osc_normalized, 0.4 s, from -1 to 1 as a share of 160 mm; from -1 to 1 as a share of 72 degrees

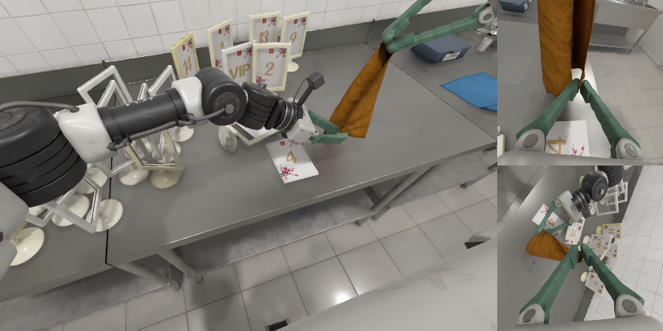R 512 -393 335, 41 58 -71, 47 53 70, 3. L 493 -357 120, -16 -87 -47, -98 18 0, 1. Camera 205 -23 513, 56 -18 -81, -31 -95 0

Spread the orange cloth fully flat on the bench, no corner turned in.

[-0.039, -0.043, -0.007, 0.031, 0.027, -0.032, 0.92, -0.022, -0.002, 0.044, 0.000, 0.000, 0.010, 1.00]
